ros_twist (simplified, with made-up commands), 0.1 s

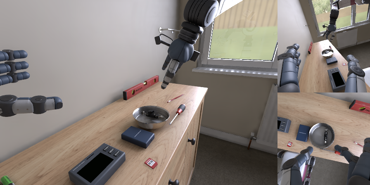R 448 -275 184, 39 5 -92, 30 -95 7, 59, tips 0 -39 145, 23 102 129, 0 38 147, -23 102 129. L 549 102 261, -14 -99 -7, -94 15 -29, 126, tips 0 76 145, 23 -74 147, 0 -74 147, -23 -74 147. Camera 261 209 326, 50 -79 -34, -85 -53 -2

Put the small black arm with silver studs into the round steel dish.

finished: true
